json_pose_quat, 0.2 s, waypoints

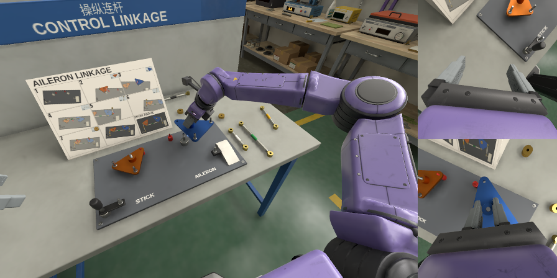R 627 -134 116, 38 34 -86, 66 -75 0, 26. L 492 367 149, 32 -42 -85, -79 -61 0, 94. Base. Head -20 46. Camera 126 -28 543, 65 -24 -72, -34 -94 0
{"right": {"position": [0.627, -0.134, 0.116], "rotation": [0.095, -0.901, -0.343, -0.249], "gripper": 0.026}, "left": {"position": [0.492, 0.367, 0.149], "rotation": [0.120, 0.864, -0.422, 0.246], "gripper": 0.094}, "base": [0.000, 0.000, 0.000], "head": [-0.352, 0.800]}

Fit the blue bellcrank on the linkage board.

{"right": {"position": [0.625, -0.104, 0.109], "rotation": [0.114, -0.871, -0.413, -0.241], "gripper": 0.000}}
